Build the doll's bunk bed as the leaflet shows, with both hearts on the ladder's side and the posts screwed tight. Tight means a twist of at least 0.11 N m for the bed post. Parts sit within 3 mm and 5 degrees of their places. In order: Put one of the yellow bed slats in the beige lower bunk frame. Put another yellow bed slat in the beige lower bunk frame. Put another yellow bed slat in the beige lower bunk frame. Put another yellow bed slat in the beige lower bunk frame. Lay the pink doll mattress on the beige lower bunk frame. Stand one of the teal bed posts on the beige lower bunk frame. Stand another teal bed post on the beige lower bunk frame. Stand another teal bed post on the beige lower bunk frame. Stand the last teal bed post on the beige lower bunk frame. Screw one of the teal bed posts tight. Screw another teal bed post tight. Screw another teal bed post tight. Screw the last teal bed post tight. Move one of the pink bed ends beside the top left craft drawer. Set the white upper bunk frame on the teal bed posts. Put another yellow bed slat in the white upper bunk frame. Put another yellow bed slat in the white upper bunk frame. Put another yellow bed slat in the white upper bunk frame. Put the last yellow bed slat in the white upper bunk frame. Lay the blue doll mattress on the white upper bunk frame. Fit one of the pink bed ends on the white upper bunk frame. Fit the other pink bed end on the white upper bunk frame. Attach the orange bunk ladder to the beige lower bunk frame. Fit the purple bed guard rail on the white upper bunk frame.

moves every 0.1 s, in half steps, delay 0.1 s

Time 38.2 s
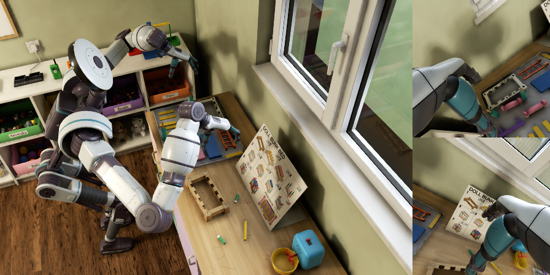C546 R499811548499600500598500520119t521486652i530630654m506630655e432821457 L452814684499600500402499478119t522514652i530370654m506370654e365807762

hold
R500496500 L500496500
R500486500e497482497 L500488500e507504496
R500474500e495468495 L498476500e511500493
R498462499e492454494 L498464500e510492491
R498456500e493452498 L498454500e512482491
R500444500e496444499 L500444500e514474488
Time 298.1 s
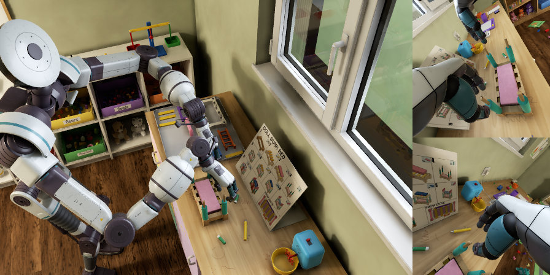C546 R501837493500600498574499432039t522528653i533588654m509589654e399822445 L484845556499600499433500574040t522473653i534412654m509412654e407780671

R489470431499440496500 L503484497501456498500
R486472425499436496500 L501492498501478498500
R486474425501436494500
R486478427501436494500
R489480429503434495500e432458399 L499500502500500500500
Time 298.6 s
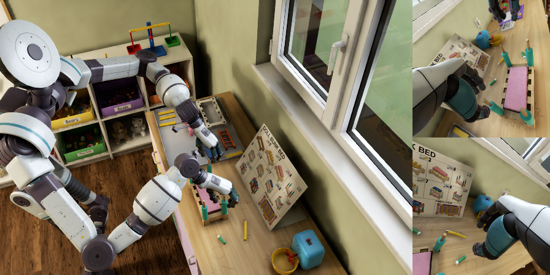C546 R498830477505600498597495478039t522528653i533588654m509588654e387818420 L485843556501600499416501555040t522473653i534412654m509412654e405787670

R488482427503434495500
R488486425505436495500 L500500500
R488492425505436495500
R490494424505436495500
R490494424505436495500
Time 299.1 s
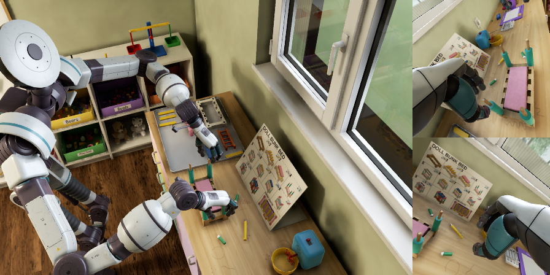C546 R495826459509600502594491533039t522528653i533588654m509588654e372807399 L485843556501600499416501555040t522473653i534412654m509412654e405787670

R490496426505438497500
R492498432505442497500
R495500444506452499500
R496502460504466501500
R498500476502480501500
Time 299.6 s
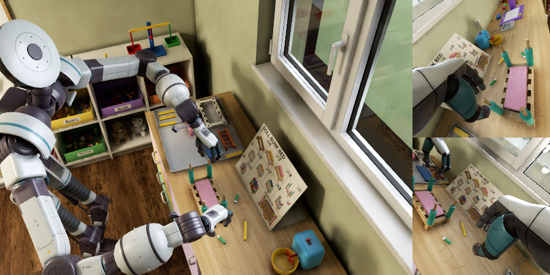C546 R493825444509599511567486573039t522528653i533588654m509588654e367801392 L485843556501600499416501555040t522473653i534412654m509412654e405786670

R500502490500490502500
hold
R500500500500500500500 L500500500
hold
hold
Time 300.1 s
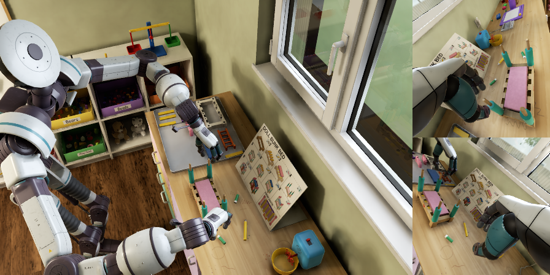C546 R493825442508599512562486577039t522528653i533588654m509588654e369800393 L485843556500600499416501555040t522473653i534412654m509412654e405786670

hold
hold
hold
L498500500
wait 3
L498486511500506500500t499497500i500502500m500503500
L497474523502514501500t500496499i500501500m500501500
L495468548502526501500t500487497i499505499m500505498
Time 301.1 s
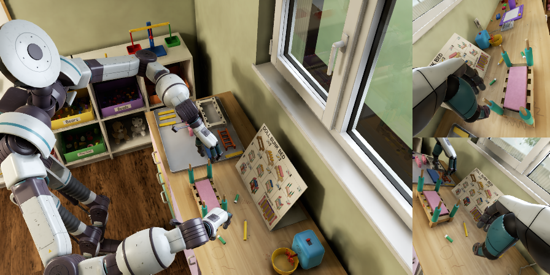C546 R493825442508599512563486577039t522528653i533588654m509588654e368801393 L484842556500600500417501556040t522472653i534412654m509412654e405786670

L490478568503538503500t500499500i500502500m500501500
L488494594503550503500t500496500i500502500m500503500
L487508606503558505500t501490498i500505499m500506499
L486522612503562505500t500501500i500499500m500500501
L486526611503564505500t499506501
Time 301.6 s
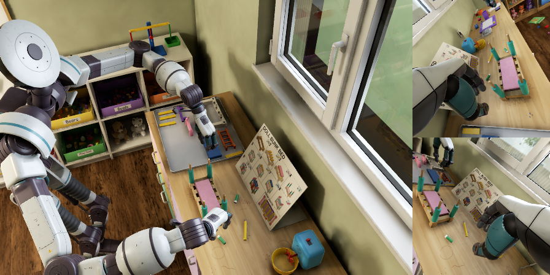C546 R492825442508599512563485577039t522528653i533588654m509588654e368800393 L481838574499600503441497581026t522463652i534416654m509417654e397778681

L486528611505564505500i500497501
L486526611507564504500e480492517
L484526611507562504500e488492511
L483528609507562502500e492496508
L481530610507564502500e495500503
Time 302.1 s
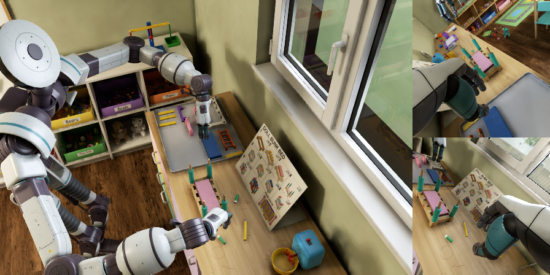C546 R493825442508599512563486577039t522528653i533588654m509588654e368800393 L477844602500600508491492599033t521469653i533415654m509415655e390776688

L482530611509564502500e497498503
L482530611508564500500e498498500
L481536610508562500500e497498503
L481536610508562500500
L481538610508562498500
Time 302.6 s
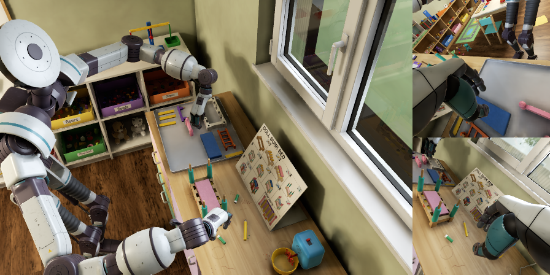C546 R493825442508599512563486577039t522528653i533588654m509588654e368800393 L473851629506599510544488589033t521469653i533415654m509415655e387775689

L481538610508562498500
L481540610508562498500
L481542610507562496500e488494509
L483542609505560497500e484492512
L484538603505556497500e484492512
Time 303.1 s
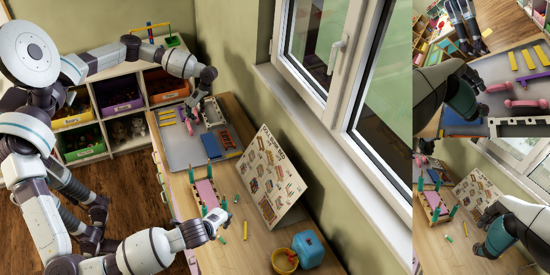C546 R493825442508599512563486577039t522528653i533588654m509588654e368800393 L468861656515599509582483554033t521469653i533415654m509415655e384775691

L485536590505548497500
L490526568505536497500
L494520545503524497500
L497510523502514500500
L498504509502506500500
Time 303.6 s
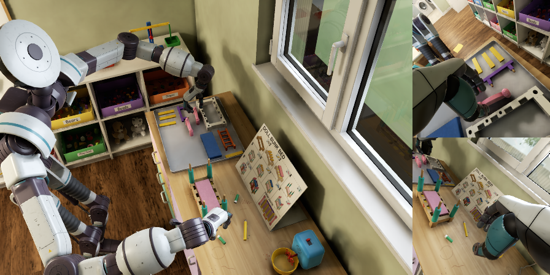C546 R492825442508599512563486577039t522528653i533588654m509588654e368801393 L465868675520598504596480520033t521469653i533415654m509415655e381774694

hold
hold
L499516502
L499532502500498500500
L497546503
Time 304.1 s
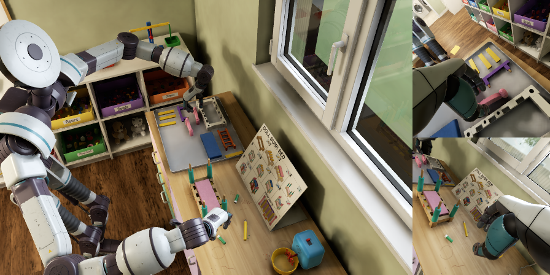C546 R492825442508599512563486577039t522528653i533588654m509588654e368801393 L465869676520598504596479518033t521469653i533415654m509415655e380774694

L499546502501498498500
L499542502
L497534503
L499524502
L499514502500498500500
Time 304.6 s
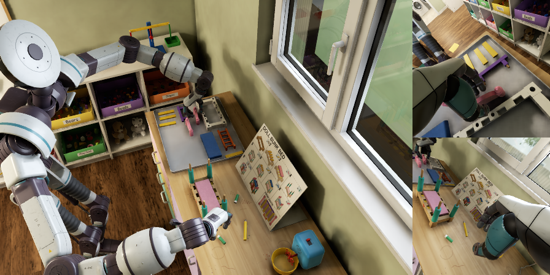C546 R493825442508599512563486577039t522528653i533588654m509588654e368801393 L464880677521598505596479519033t521469653i533415654m509415655e381779692

hold
L500502500
hold
hold
Lt500496500i500503500m500504500
Lt500495500i500504500m500506500
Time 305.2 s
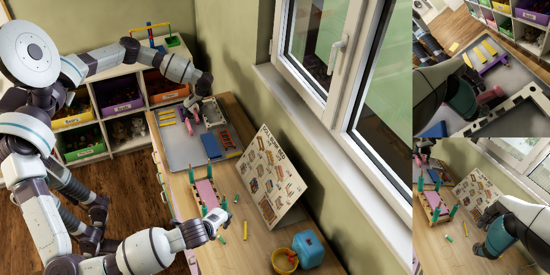C546 R493825442508599512563486577039t522528653i533588654m509588654e368801393 L464882677521598505596479520033t521469653i533415654m509415655e381780692

Lt500495500i500504500
Lt500496500i500504500m500506500
Lt500496500i500504500m500506500
Li500504500m500506500
Lt500496500i500504500m500506500
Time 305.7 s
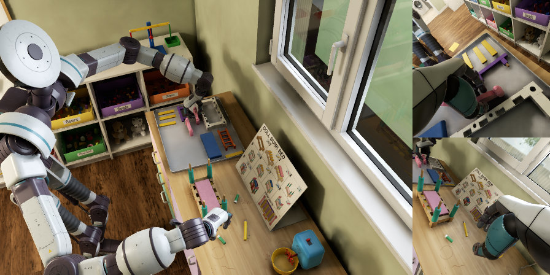C546 R493825442508599512563486577039t522528653i533588654m509588654e368801393 L464882677521598505596479519018t521462653i533421654m509425655e381780692

Lt500496500i500505500m500506500
Lt500496500i500505500m500506499
Lt500501500i500505500m500501499
Li500505500
Lt501492498i500502499m499504498
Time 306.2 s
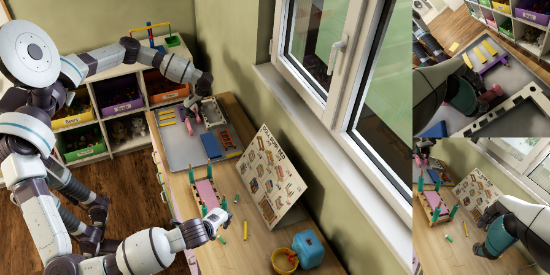C546 R493825442508599512563486577039t522528653i533588654m509588654e368801393 L464882677521598505596479519011t521461654i534428655m509430655e381780692

Lt502478493i499507497m499511496
Lt504466488i498512495m498516493
L500492498500496500500t504466486i497515494m498517492
L501476494500490500500
L501460485500478500500i497516493m500518490e494480510
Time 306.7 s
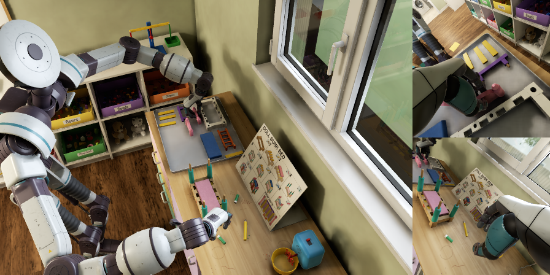C546 R493825442508599512563486577039t522528653i533588654m509588654e368801393 L464881677521598506595479521006t522456653i534428654m507431655e381779692

L500452475500464500500e492478510
L500456465500450500500
L500462459498442500500
L500470457498436500500
L500470459498434499500
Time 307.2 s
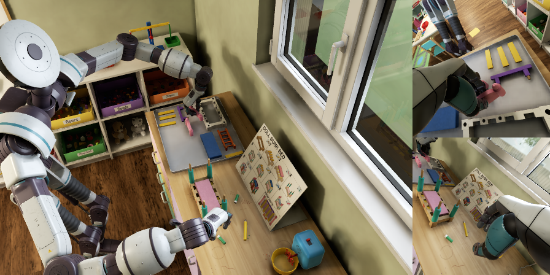C546 R492825441508599512563486577039t522528653i533588654m509588654e368800393 L464870670517598513581478555005t524456653i534429654m512431655e379776694

L500472459498434499500
L502474456498434499500e479484515
L502482456496434499500
L502488456496434499500t501468487i497515494
L502494458498434499500
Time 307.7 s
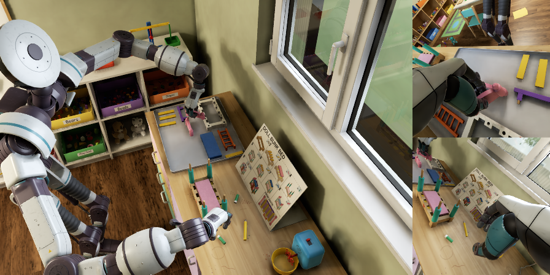C546 R492825442508599512563486577039t522528653i533588654m509588654e368801393 L464864660508597521538478590005t524456653i534429654m512432655e374773697

L500498459498436499500
L500502459498436499500
L502502456498434499500
L502502458498434499500e478486511
L502502458497434497500e480484511
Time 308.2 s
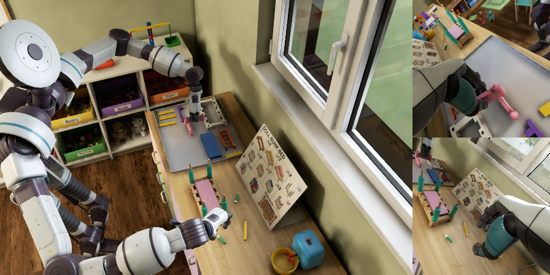C546 R493825442508599512563486577039t522528653i533588654m509588654e368801393 L464864649496597522484478596005t524456653i535429654m512431655e369772700

L503504460497434497500
L500508459498434499500
L501508461500436498500
L500508459500436498500
L500510459499434496500
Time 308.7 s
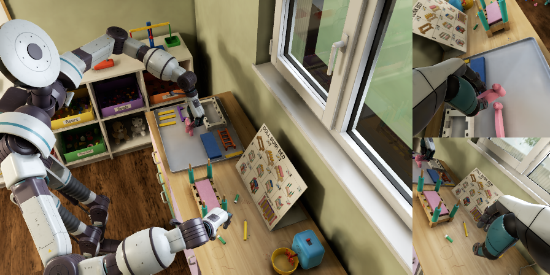C546 R493825442508599512563486577039t522528653i533588654m509588654e368800393 L464866639485598517435478573005t524456653i535429654m512431655e365770702

L500512459499434496500
L500514459500434498500
L500514459500436498500e514516490
L501512461500436498500
L501512461500434498500
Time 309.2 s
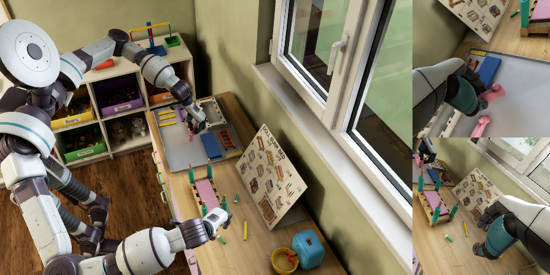C546 R493825442508599512563486577039t522528653i533588654m509588654e368800393 L464869629480598506406479526005t524456653i535429654m512431655e366773701

L500512459500434498500
L498512459500434498500
L501512461502434500500t500468487i496514495m495519490
L499514461502434500500e541542467
L500514459502436500500e544542462
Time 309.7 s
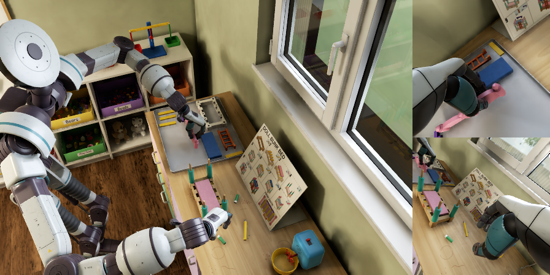C546 R492825442508599512563486577039t522528653i533588654m509588654e368800393 L464871619481598494406480471006t524456653i534429654m512432655e372781696

L498512459502436500500e545544458
L498512457500436502500
L496514460500434502500
L498514459500434502500
L498514459502434500500e544552442
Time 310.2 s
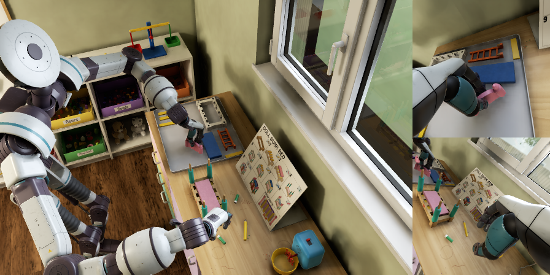C546 R492825442508599512563486577039t522528653i533588654m509588654e368800393 L464874609487598484436479426006t523457653i533429654m512432655e382792686

L498512457502436500500e543550440
L496514458502436501500e541550439
L496514458500434502500e536554436
L496514458500434502500e530554435
L497516462500440502500e524550439
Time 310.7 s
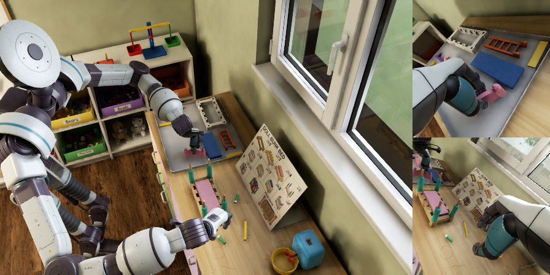C546 R493825442508599512563486577039t522528653i533588654m509588654e368801393 L464877599499598479486479403006t523457653i533429654m512432655e391805673

L498516467500450502500t499468487i498513495m495519489e518542446
L498520476500464502500
L498518484500480502500
L501514494502490501500
L500510498m503518490
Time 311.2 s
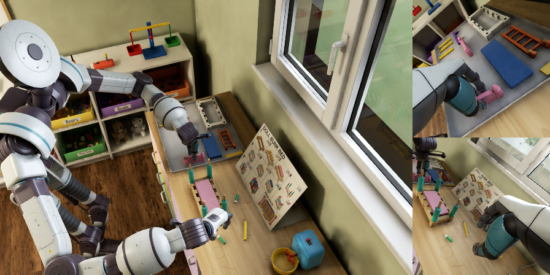C546 R493825442508599512563486577039t522528653i533588654m509588654e368800393 L464881592505598480518480404005t520457653i533429654m504432654e394814661

L500508500500500500500
hold
hold
hold
Lt501483495i499507498m502510495
Lt500499500i500501500m500501500
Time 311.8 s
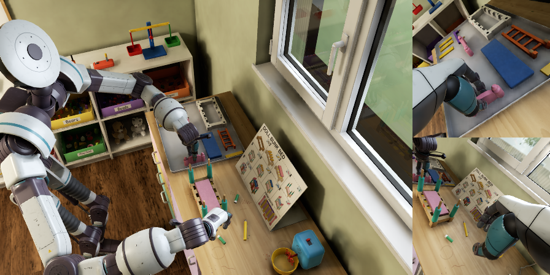C546 R492825442508599512563486577039t522528653i533588654m509588654e368801393 L464882592505598481519480404005t520457653i533429654m504432654e395815661

Lt500501500i500499500m500499500
hold
Lt500499499i500498500m500499500
Lt500500499m499499500
Lt500503499i500495500m499494500
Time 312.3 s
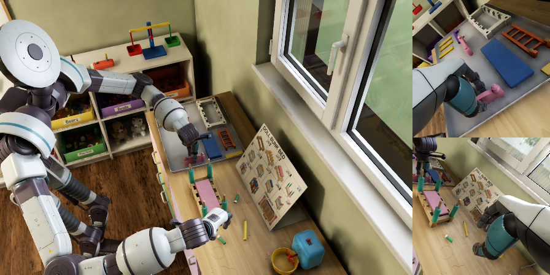C546 R493825442508599512563486577039t522528653i533588654m509588654e368801393 L464883592505598480519480404010t520460653i533427655m504431654e394815661

Lt501507500i500492500m500488500
Lt501510500i501489500m502485500
Lt501511500i501488500m504487500
Lt501507500i501492500m504492500
Lm503496500
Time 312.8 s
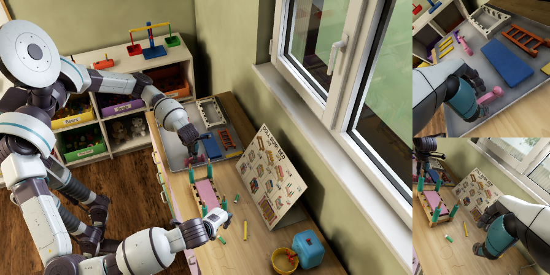C546 R493825442508599512563486577039t522528653i533588654m509588654e368801393 L464883592505598480519480404036t521471653i533414655m506414654e394815660

Lm502499500
hold
L500490500m501500500
L500470500
L500450500
L498438499e513474509
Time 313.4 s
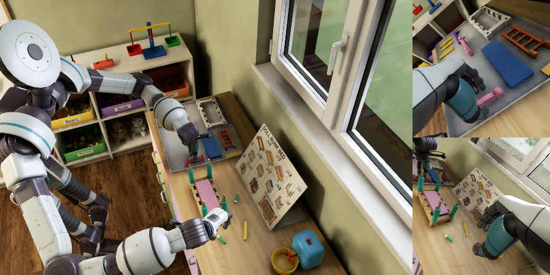C546 R493825442508599512563486577039t522528653i533588654m509588654e368801393 L464880592505598480519480404040t521473653i534412655m509412654e395814661

L498442499e517464512
L500454502e520462514
L500476502e514474509
hold
hold
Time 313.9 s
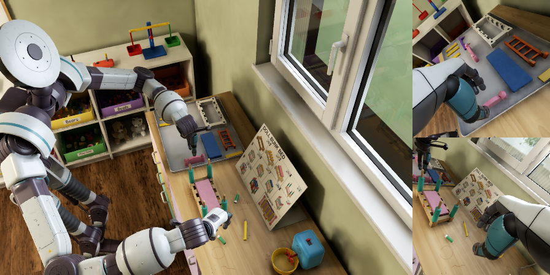C546 R492825442508599512563486577039t522528653i533588654m509588654e368801393 L464868592505598481519480404041t521473653i534412655m509412654e398807664

hold
hold
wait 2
L501500498498502500500
L505500495494506501500e496506499
L508502492492510500500
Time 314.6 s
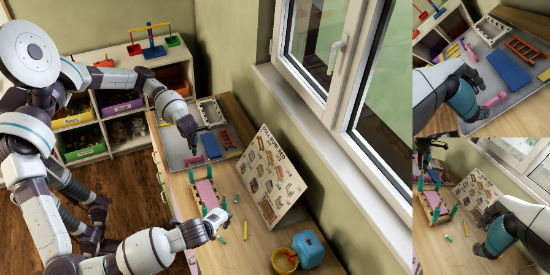C546 R493825442508599512563486577039t522528653i533588654m509588654e368801393 L464868592505598480519480404040t521473653i534412655m509412654e398807664

L512502489490514500500e487516499
L516500488488516501500e485520497
L519502487484520502500e483526496
L522502490484522500500e479524499
L523502492481526498500e475528500
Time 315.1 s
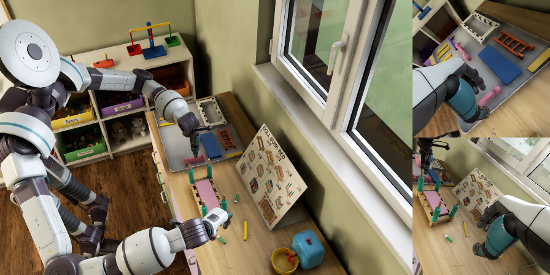C546 R493825442508599512563486577039t522528653i533588654m509588654e368800393 L467868589500596470507470405040t521473653i534412655m509412654e396811663

L526498496481528496500e471528501
L529500499480530495500e469532501
L532496505482532492500e465534500
L532498513483534490500e461536501
L532498521485536487500e457536502
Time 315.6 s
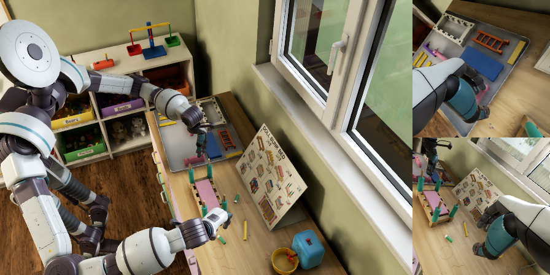C546 R492825442508599512563486577039t522528653i533588654m509588654e368801393 L474868587493590456483456412040t521473653i534412655m509412654e389818663

L530500532486536485500e453536501
L531498542489536482500e451538502
L530500555491536482500e447536503
L526504566495536481500e445536503
L525504576499534478500e443534503
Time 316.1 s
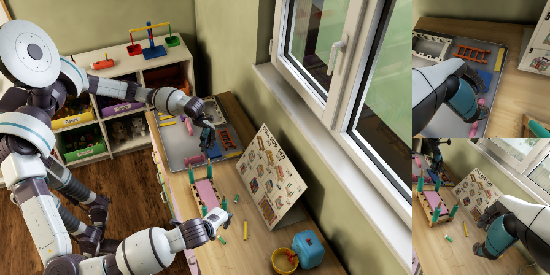C546 R492825442508599512563486577039t522528653i533588654m509588654e368801393 L481867595488586450452451428040t521473653i534412655m509412654e378827663

L519506586505534476500e441534502
L515510595509532477500e441532502
L511510604511530477500e441528502
L504514610513528478500e439528502
L497516616518526479500e439526502
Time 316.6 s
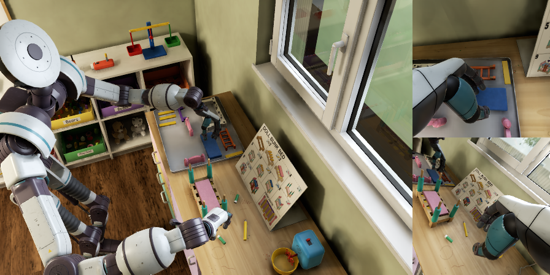C546 R493825442508599512563485577039t522528653i533588654m509588654e368800393 L486869617489589457425464445040t521473653i534412655m509412654e365834663

L492516619520524483500e441522502
L486516619523522484500e445518501
L481514616523520486500e447516501
L478516612524518488500e449514502
L476514607524514490500e453512501
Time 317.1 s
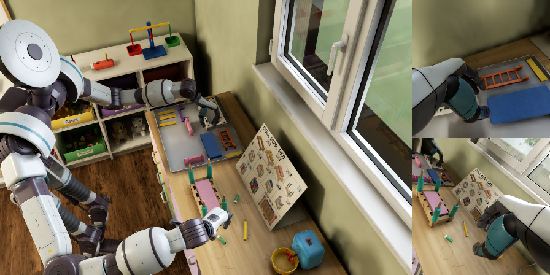C546 R493825442508599512563485577039t522528653i533588654m509588654e368800393 L484872647495596474410484458040t521473653i534412655m509412654e351839664

L475512599525512492500e457510502
L474510589523512492500e461508501
L474508578519510495500e467506502
L477506567516508498500e473506500
L480504554514506499500e480504501
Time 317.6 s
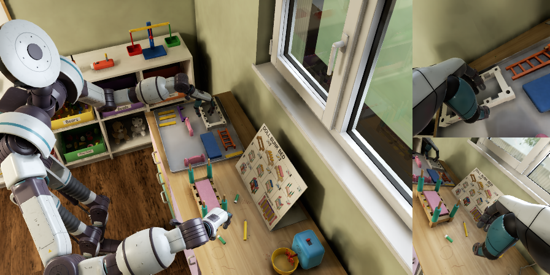C546 R493825442508599512563485577039t522528653i533588654m509588654e368800393 L478875671500600493405497468040t521473653i534412655m509412654e341842664

L487504538512504499500e484502500
L492502525508504498500e490500500
L495502512
hold
hold
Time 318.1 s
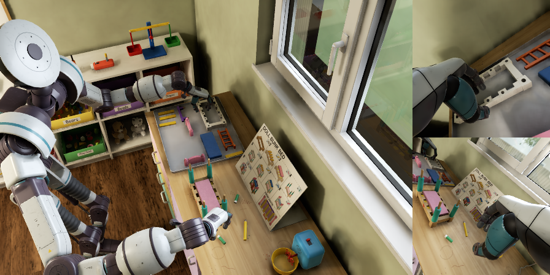C546 R492825442508599512563486577039t522528653i533588654m509588654e368800393 L475876681501600501404501472040t521473653i534412655m509412654e337842664

hold
L502502500
L503516497500500502500
L505534495
L507544494
L507542494
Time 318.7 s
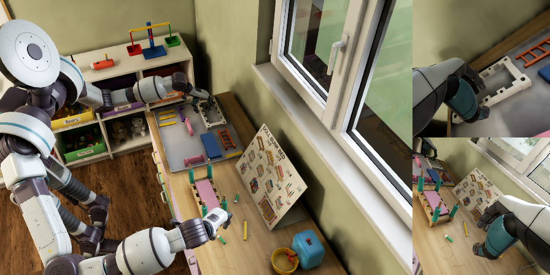C546 R492825442508599512563486577039t522528653i533588654m509588654e368800393 L475879680500600501404500471040t521473653i534412655m509412654e337843664

L503530497500500500500
L500520498
L500508500
hold
hold
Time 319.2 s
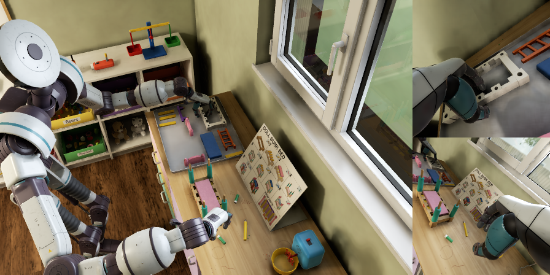C546 R493825442508599512563486577039t522528653i533588654m509588654e368800393 L476886680500600501404500471040t521473653i534412655m509412654e338844662

Lt500499500i500502500m500502500
Lt500496500i500505500m500505500
hold
Lt500496500i500505500m500505500
Lt500497500i500505500m500505500
Lt500497500i500505500m500505500
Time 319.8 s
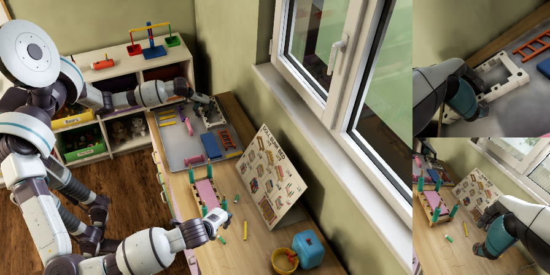C546 R493825442508599512563486577039t522528653i533588654m509588654e368800393 L476886680500600501404500471031t522469653i534418655m509418654e338844662

Lt500497500i500505500m500505500
Lt500497500i500505500m500505500
Lt500497500i500505500m500505500
Lt500496500i500505500m500505500
Li500505500m500500499
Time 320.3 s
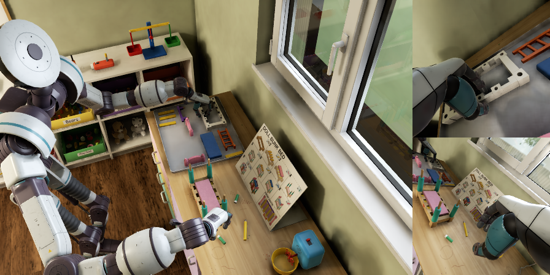C546 R493825442508599512563486577039t522528653i533588654m509588654e368800393 L476886680500600501404500471019t522465653i534425655m509425655e338844662

Lt499496500i500505500m500499500
Lt500496499i499503499m500503499
Lt501483495i498509497m499510497
Lt503471489i497514493m499515493
Lt504467487i497516493m499515493
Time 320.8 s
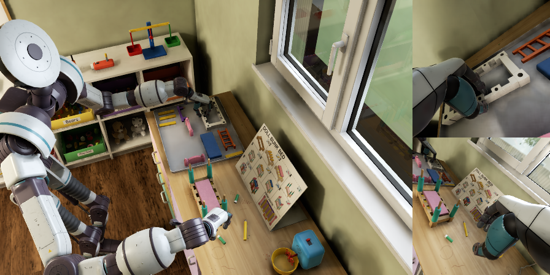C546 R493825442508599512563486577039t522528653i533588654m509588654e368800393 L476886680500600501404500471012t521461653i534429655m509428654e338844662

L500498498t504467487i497517493m499516493
L499482488m498516493
L500466473
R500500500 L498450449
L497442427
L496440406
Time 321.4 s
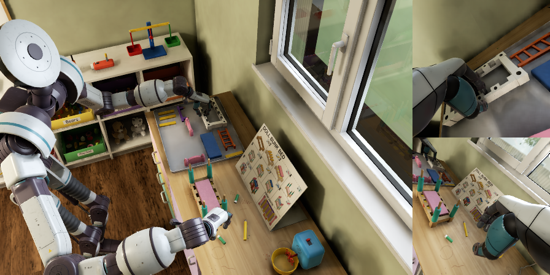C546 R493825442508599512563486577039t522528653i533588654m509588654e368800393 L476880675500600501404500471011t522460652i534428655m509428654e338844661

L497442396
L496446390
L498444391
L498444391499498502500
L498446391
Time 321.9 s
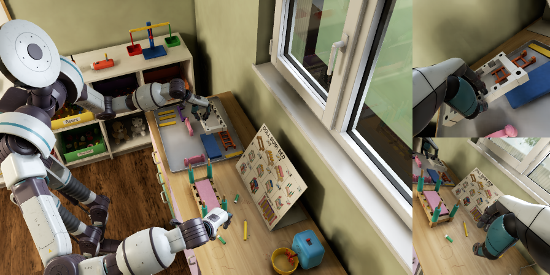C546 R493825442508599512563486577039t522528653i533588654m509588654e368800393 L475866649500600501404500471011t522460652i534428655m509428654e341848655

L498446389
L496446390
L498444391500500500500
L498446391
L498446391
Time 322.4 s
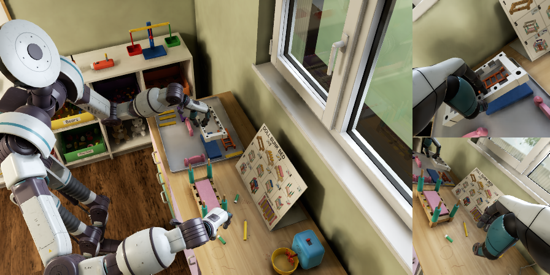C546 R493825442508599512563486577039t522528653i533588654m509588654e368800393 L474853623499600501405500470011t522460652i534428655m509428655e352851645

L498446391
L498446391
L496450392500498502500
L496456390
L497464385
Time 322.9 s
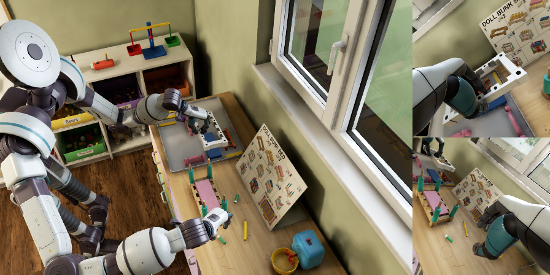C546 R493825442508599512563486577039t522528653i533588654m509588654e368800393 L473840596499600501405500470011t522460652i534428655m509428655e366852630

L498478383
L498488381e540498428
L495496380e535496434
L495498380t504469488i496518493m499517491e543486457
L495500380e543484455
